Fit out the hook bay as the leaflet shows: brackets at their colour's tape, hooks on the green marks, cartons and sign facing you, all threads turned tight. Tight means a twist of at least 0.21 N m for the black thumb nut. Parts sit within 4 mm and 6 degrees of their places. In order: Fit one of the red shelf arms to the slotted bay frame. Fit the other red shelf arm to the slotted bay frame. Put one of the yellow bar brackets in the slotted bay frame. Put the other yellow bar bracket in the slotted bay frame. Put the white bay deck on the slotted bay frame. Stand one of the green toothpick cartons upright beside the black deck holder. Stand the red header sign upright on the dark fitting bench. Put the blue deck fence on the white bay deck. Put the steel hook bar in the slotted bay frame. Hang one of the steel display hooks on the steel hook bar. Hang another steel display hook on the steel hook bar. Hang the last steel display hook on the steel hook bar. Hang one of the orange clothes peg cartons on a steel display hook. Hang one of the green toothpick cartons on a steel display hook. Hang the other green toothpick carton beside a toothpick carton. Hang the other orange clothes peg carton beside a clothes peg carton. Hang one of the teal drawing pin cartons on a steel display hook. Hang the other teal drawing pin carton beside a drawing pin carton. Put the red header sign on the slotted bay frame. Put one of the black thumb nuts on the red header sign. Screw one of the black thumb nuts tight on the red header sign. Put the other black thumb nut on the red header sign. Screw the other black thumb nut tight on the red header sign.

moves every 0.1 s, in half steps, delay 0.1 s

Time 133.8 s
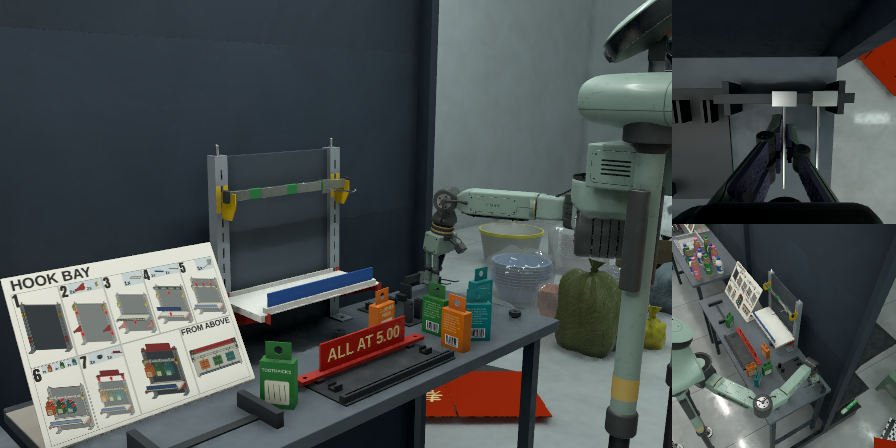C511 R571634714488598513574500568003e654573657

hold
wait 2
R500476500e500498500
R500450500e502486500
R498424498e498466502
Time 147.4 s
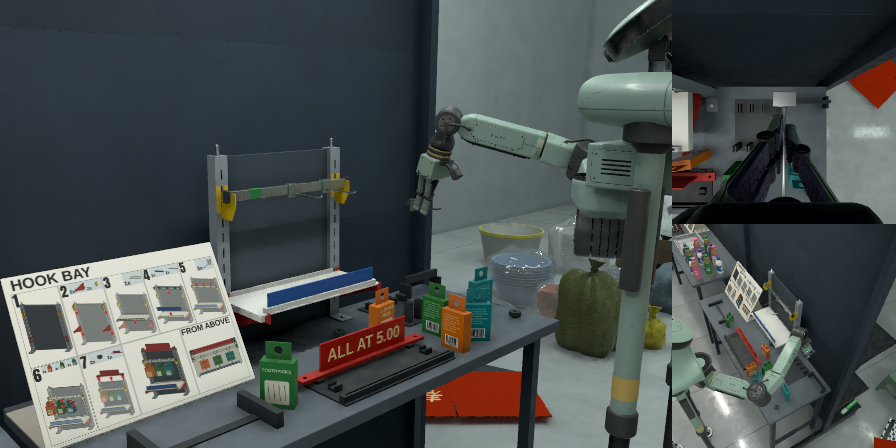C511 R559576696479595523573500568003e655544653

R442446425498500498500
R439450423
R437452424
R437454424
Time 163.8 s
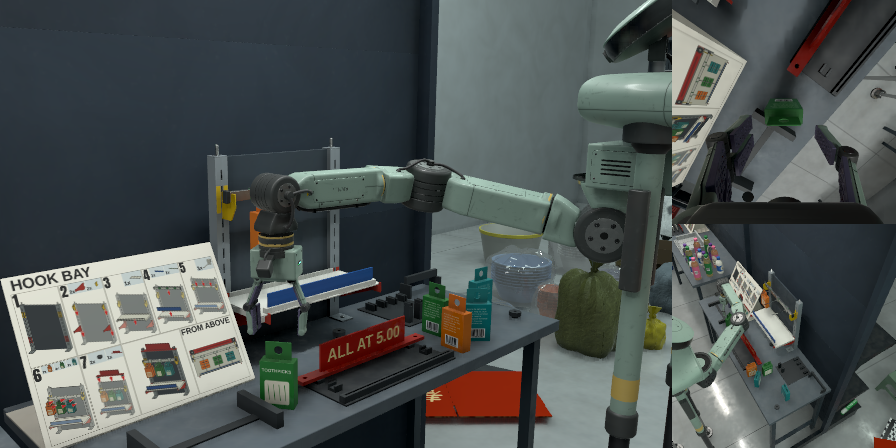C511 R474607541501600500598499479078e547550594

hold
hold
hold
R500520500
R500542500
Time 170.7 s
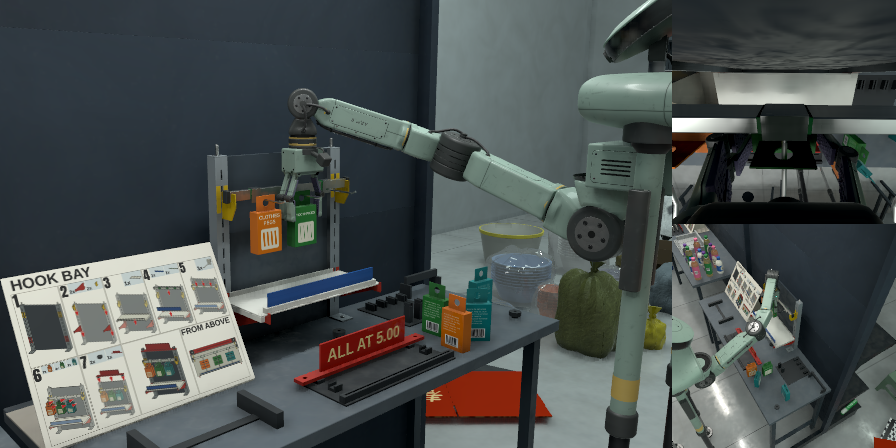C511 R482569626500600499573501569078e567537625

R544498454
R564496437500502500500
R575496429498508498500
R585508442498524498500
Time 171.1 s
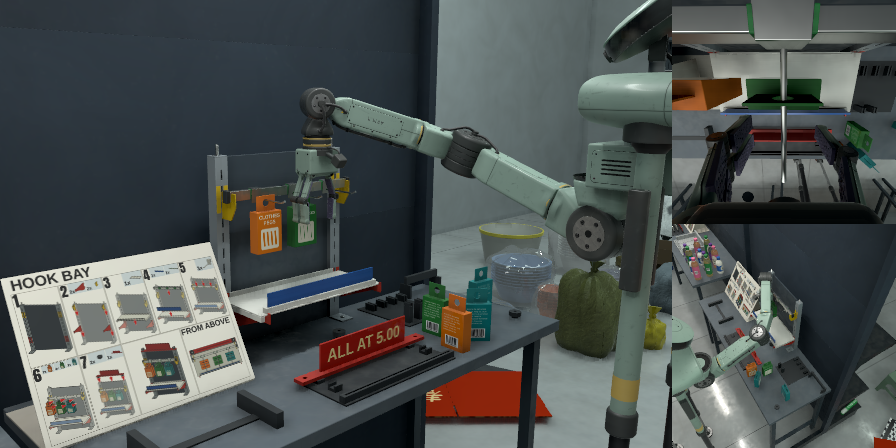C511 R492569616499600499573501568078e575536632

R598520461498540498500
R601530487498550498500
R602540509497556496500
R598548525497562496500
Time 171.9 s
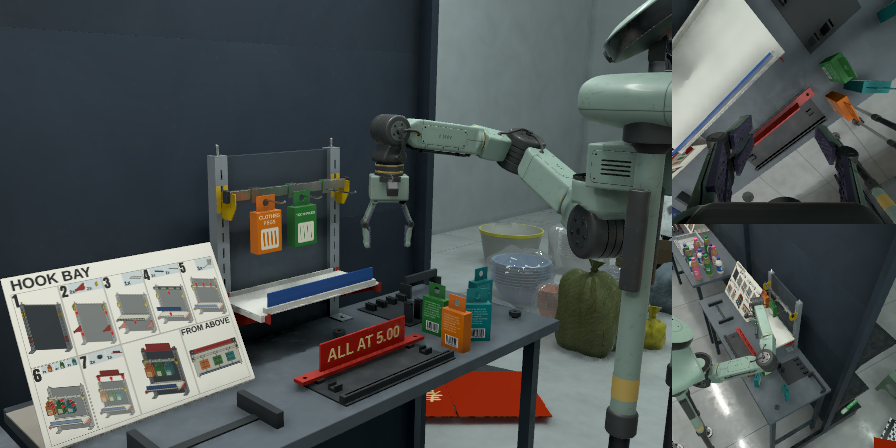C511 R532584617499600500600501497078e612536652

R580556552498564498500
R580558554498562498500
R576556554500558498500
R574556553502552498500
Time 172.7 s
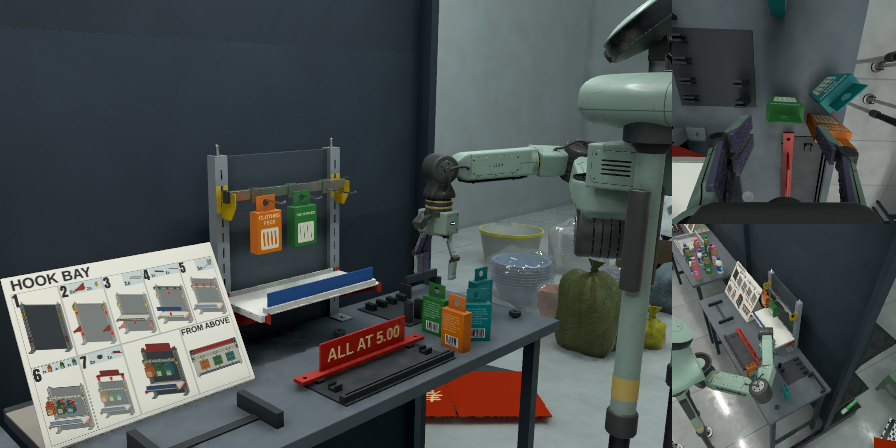C511 R562607638500600499569500428078e650543654

R504504503
hold
hold
hold
R500520500502502500500
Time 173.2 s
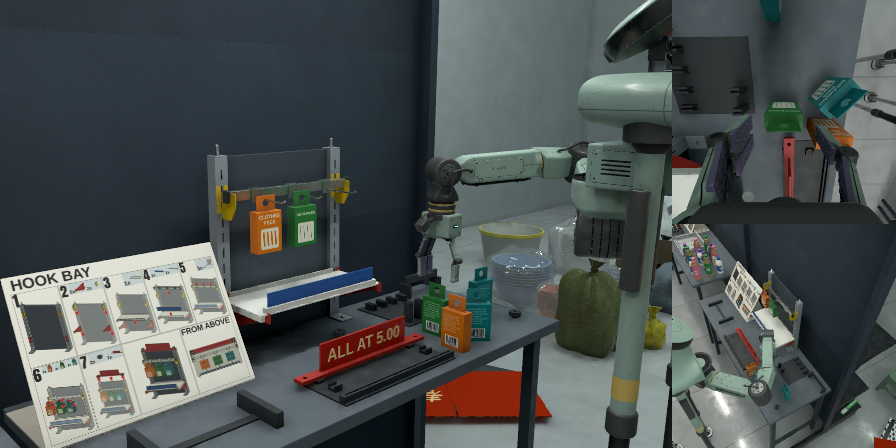C511 R563608639500600499568500426078e653544654

R500542500502504500500
R500552498500504500500
R500550498500502500500
R502548500
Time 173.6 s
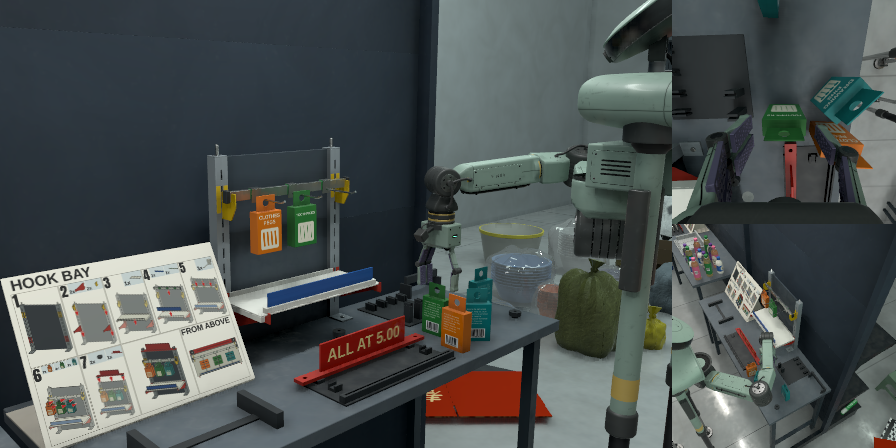C511 R563615639500600500566500425078e652546655

R500544500
R500538500
R500528500
R500516500
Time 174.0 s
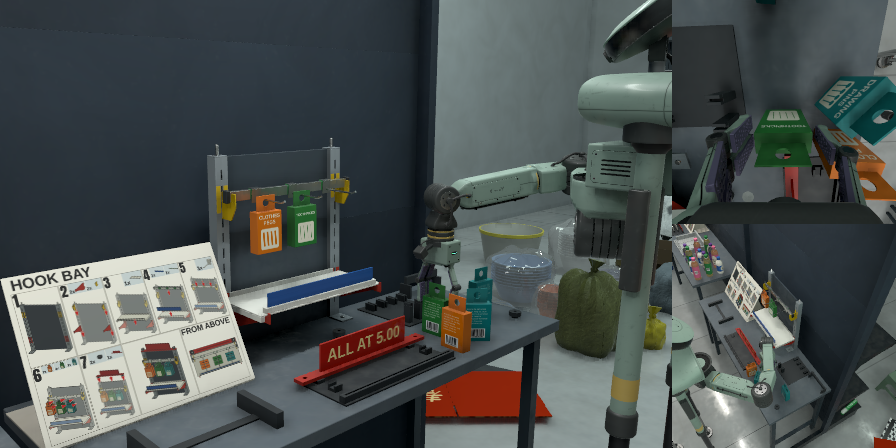C511 R563625639501600500566500425078e651551656

hold
hold
hold
R500500500500500500483
hold
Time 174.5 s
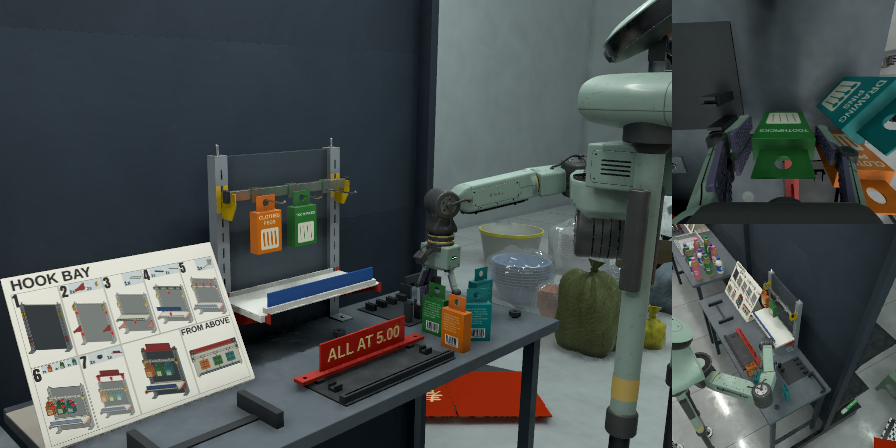C511 R563627639500600500566500425078e651552656

hold
hold
hold
hold
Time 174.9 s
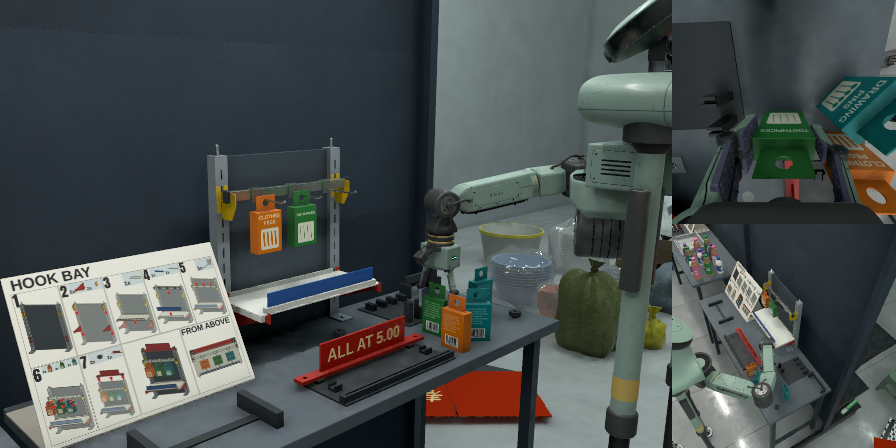C511 R563627639500600500566500425065e651552656

hold
hold
R498472498500506500500
R491444495500512500500
R476424487500522500500
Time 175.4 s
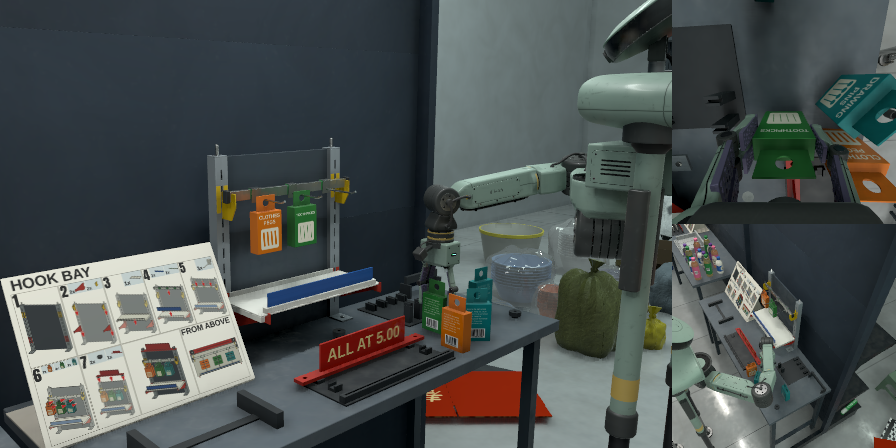C511 R563625639500600500564500424065e651551656

R459420477500534500500
R443422467500542500500
R436432462500544500500
R432434457500550500500e423470496
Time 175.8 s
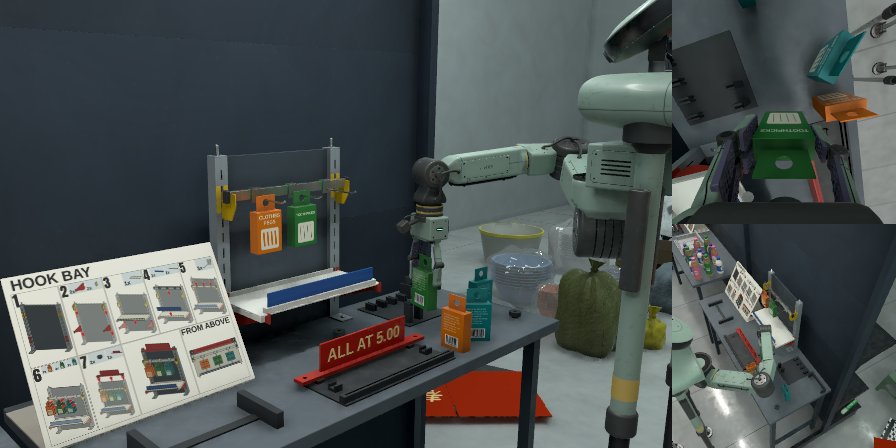C511 R555609634500600501546500411065e643541655

R434438456500552500500e423488498
R431440455500554500500e419496497
R431440455500554500500e418492491
R430440457500554502500e423476480
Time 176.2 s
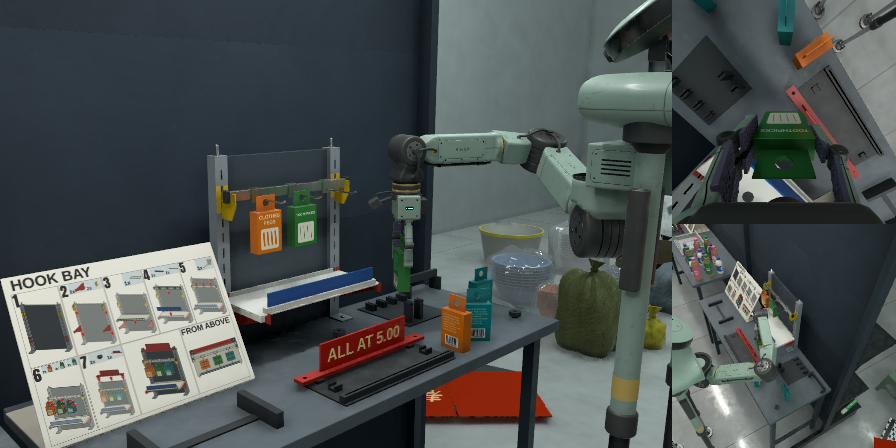C511 R539593624501600500503500400065e626536654

R428440457500556502500e420478476
R424444460500556502500e416486473
R422446462500554500500e417478465
R419446464500550500500
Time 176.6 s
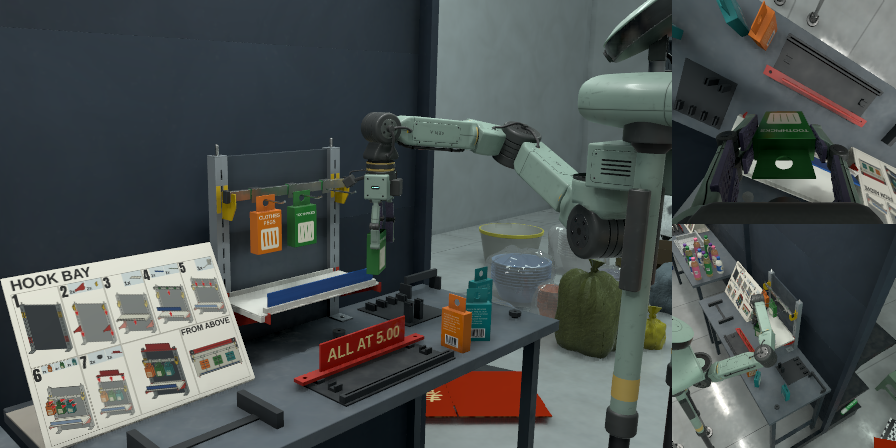C511 R523581615501600500463500407065e608532649

R417446467502548502500e419480454
R418452477502542502500e420500456
R419456484500536502500e425498453
R439472498500524502500
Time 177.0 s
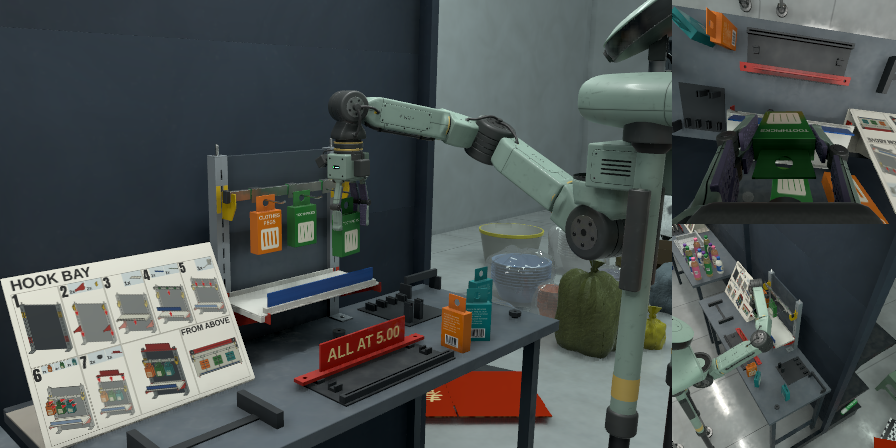C511 R505569609501600500434501425065e590529639

R458484506502516502500
R479494509
hold
hold
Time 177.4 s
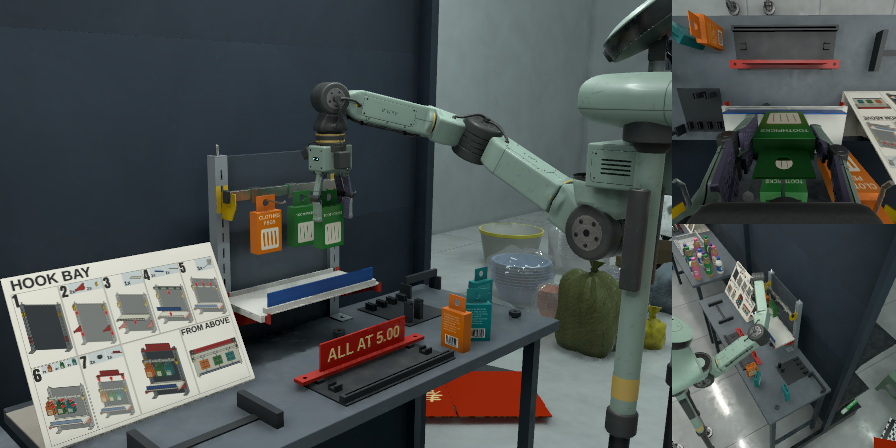C511 R498566609501600500427501432065e581528633

hold
hold
R488502514
R477502527498500502500
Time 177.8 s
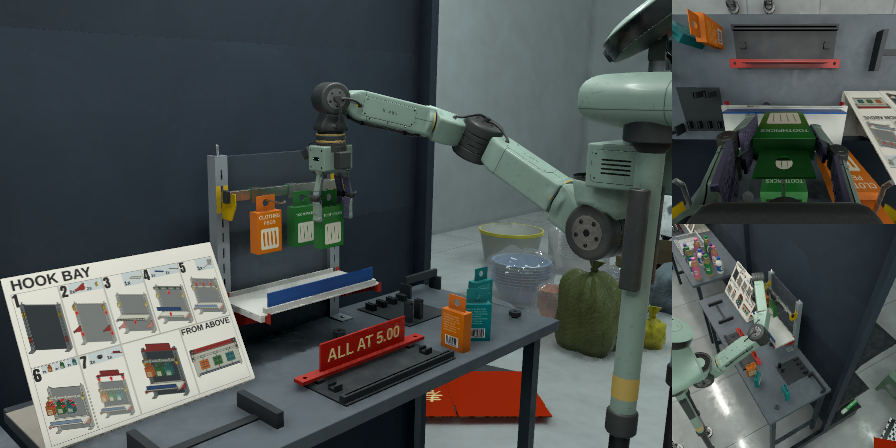C511 R498566609501600501427501431065e582528633

R472506532
R472508530
R473508526
R477508523
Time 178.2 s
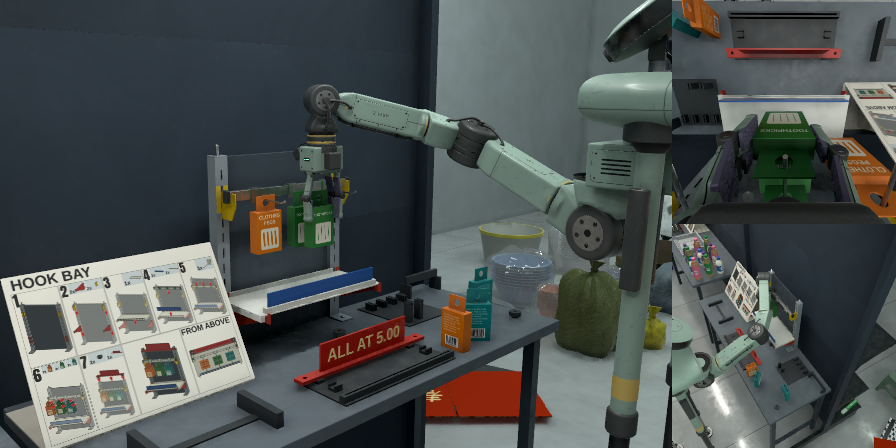C511 R492567615500600499427500431065e578530631

R481508523
R484506518
R491504509
hold
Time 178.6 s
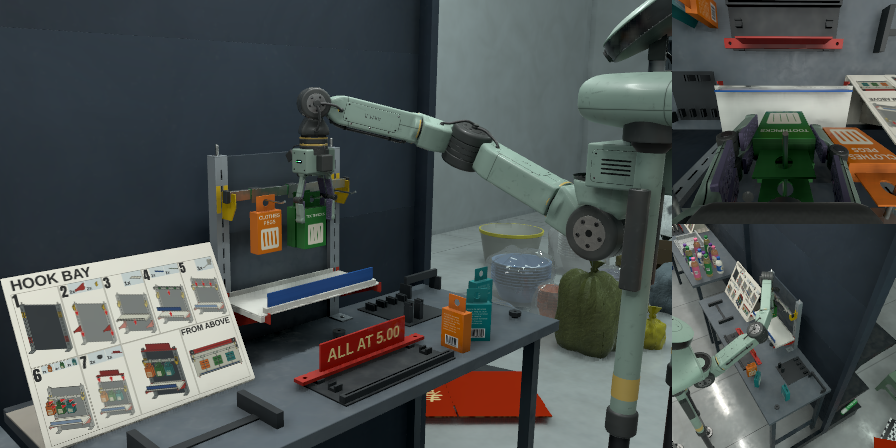C511 R488569620500600500427500431065e575531629

R500500500
hold
R500500500500500500513
hold
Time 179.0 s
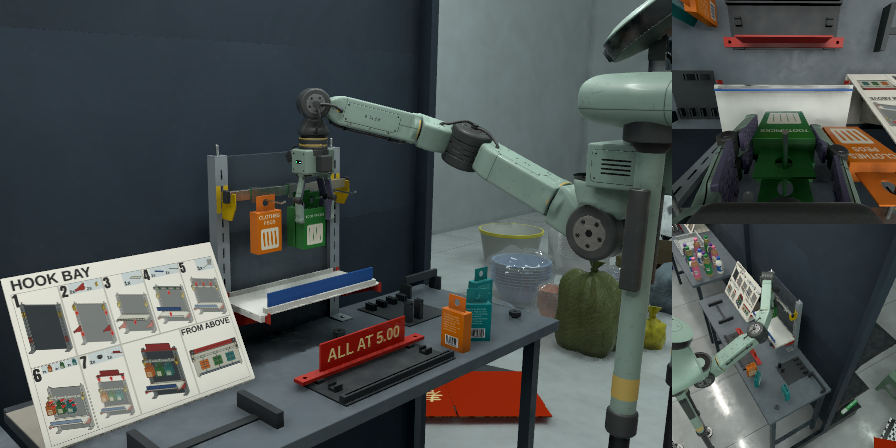C511 R488569620500600500427500431065e575532629

hold
hold
hold
hold
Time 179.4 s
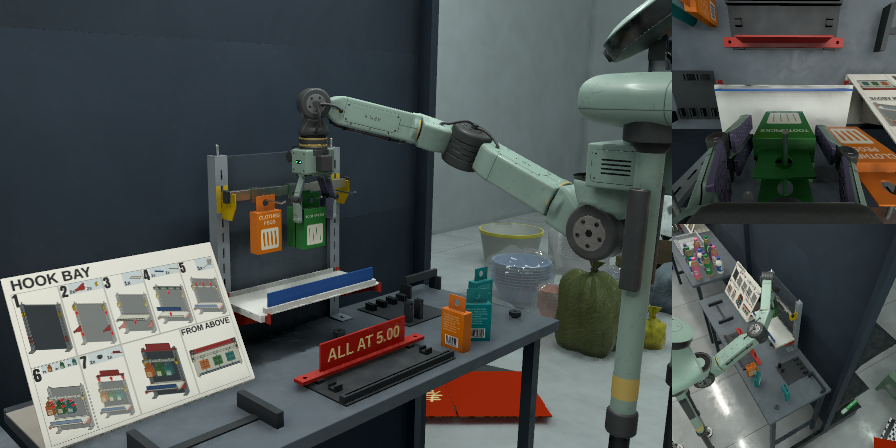C511 R488569620500600500427500431078e575532629

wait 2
R517498480
R539496459500498500500
R564498447500488500500
R578504449500478500500
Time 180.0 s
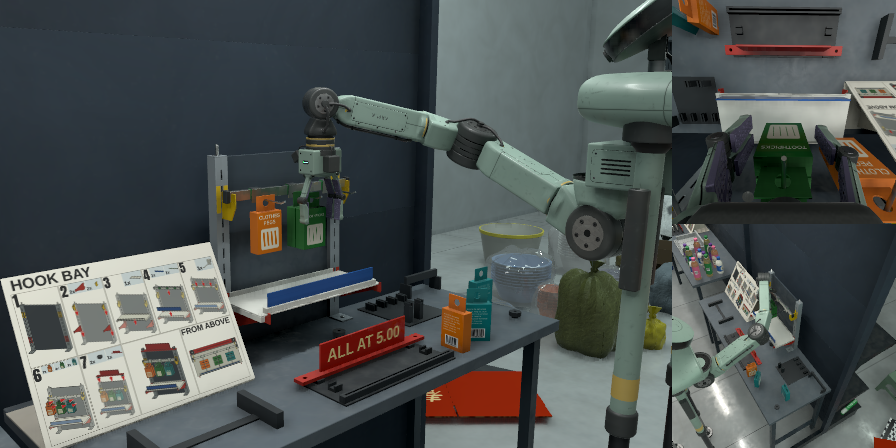C511 R493569615499600500428500430078e578530632

R589514460500466498500
R594524475500458498500
R598534491498452498500
R595538502498448498500
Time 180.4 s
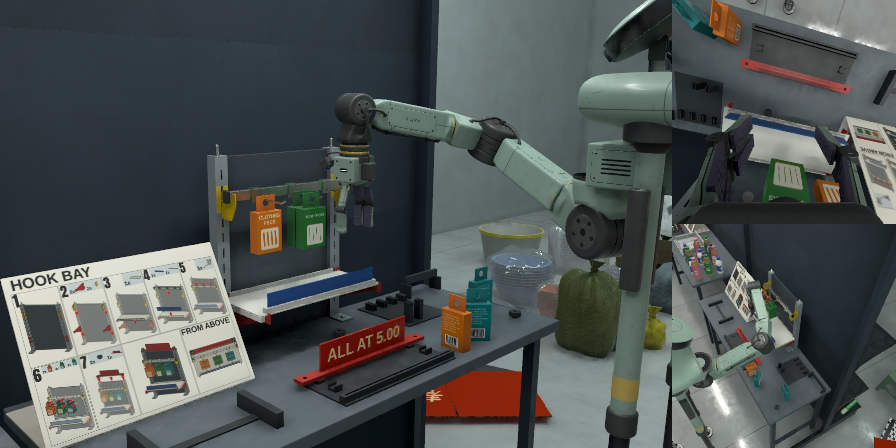C511 R510572607499600501445500416078e592529641

R594544506498444498500
R592546508500442498500e568550543
R590550512499440496500
R587554515499442496500
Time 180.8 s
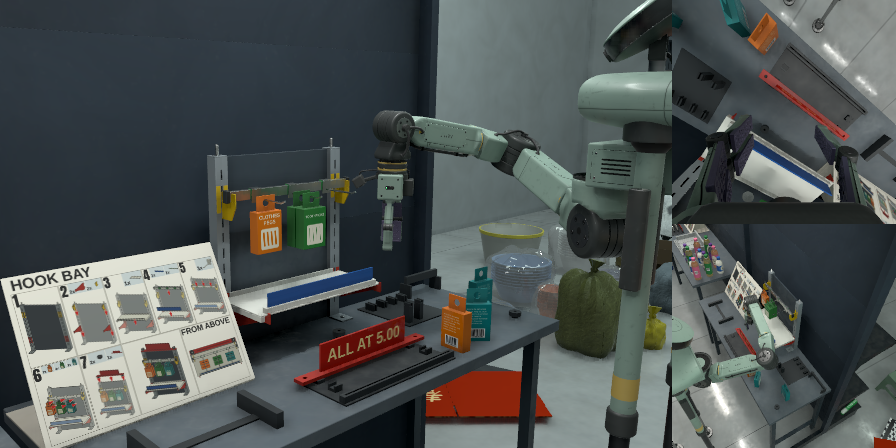C511 R532582608498600501488500401078e608537651

R587558515500440498500e582540525
R585560515500442498500e589528518
R585558515500446498500e586532513
R583556515500450498500
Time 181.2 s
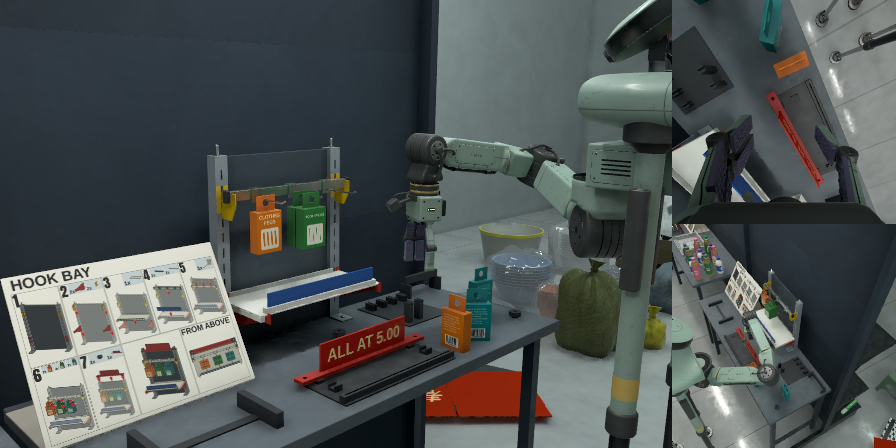C511 R551595612499600500531501405078e626546657

R582554513500454498500
R578550512500462498500
R560538508500474498500
R539526505500484498500
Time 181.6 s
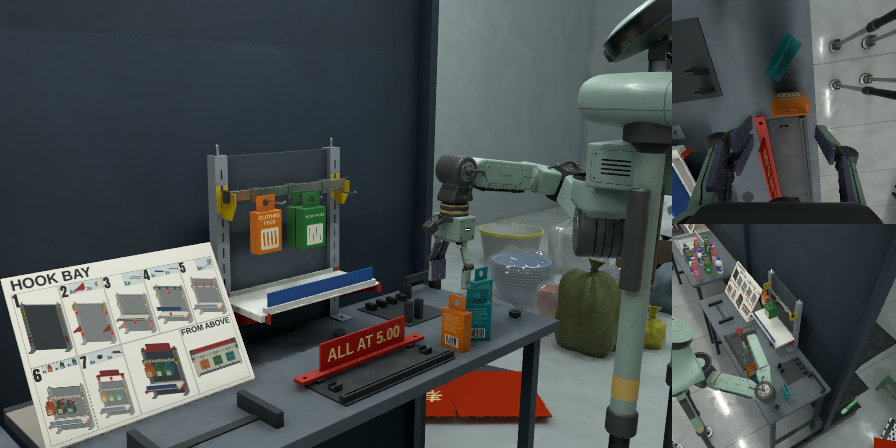C511 R568606614499600500559501419078e644557658

R519514504
R506504501500498500500
hold
hold
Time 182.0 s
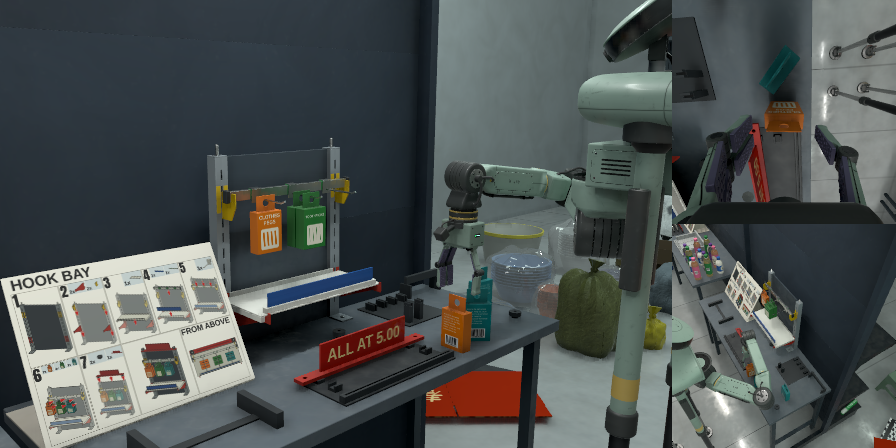C511 R571608615499600500563500422078e650560658

R498500500
hold
hold
hold
R500520500
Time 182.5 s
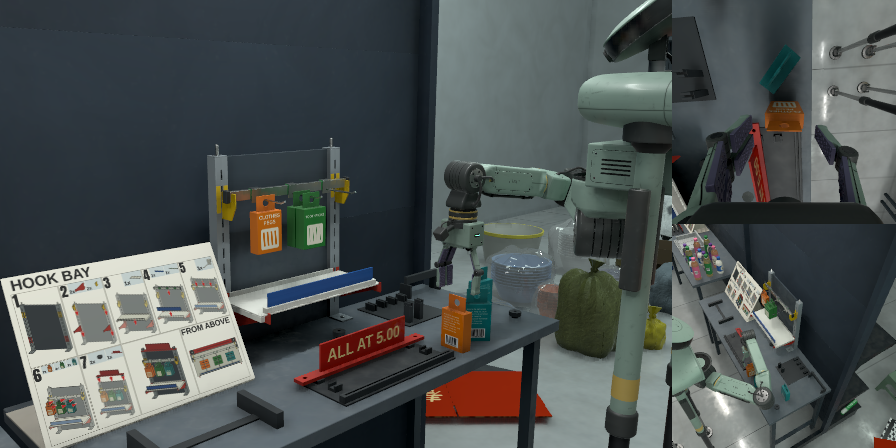C511 R571608615499600500563500422078e650560658

R502542500500500498500
R502552500
R500552500
R500548500
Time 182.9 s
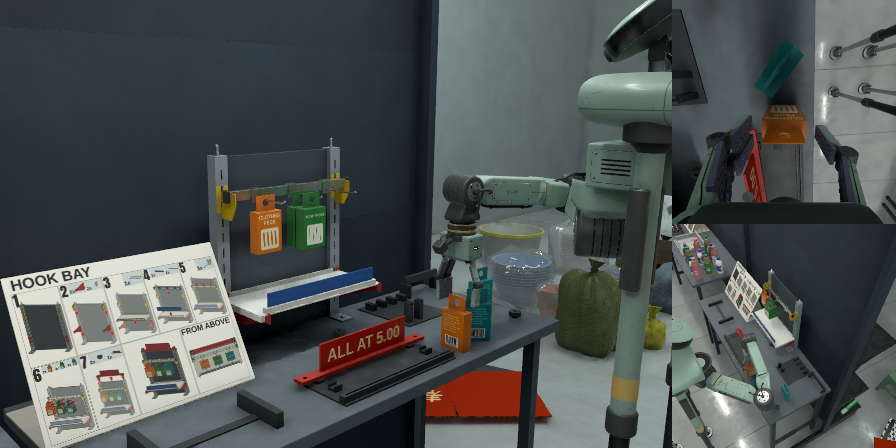C511 R571617615500600500563499422078e650564658

R502544500
R502536500
R500528500
R500516500
